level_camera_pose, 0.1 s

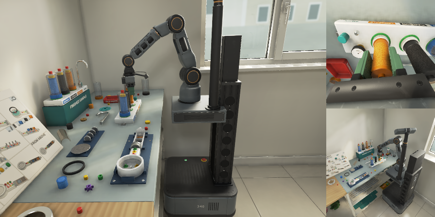R -208 313 1157, -1 100 0, 21 0 -98, 37. Base. Camera 427, -1 35 94, 100 4 0
R448578539499600500521500402037 B500500500

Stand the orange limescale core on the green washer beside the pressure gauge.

R448578539500600500521500402050
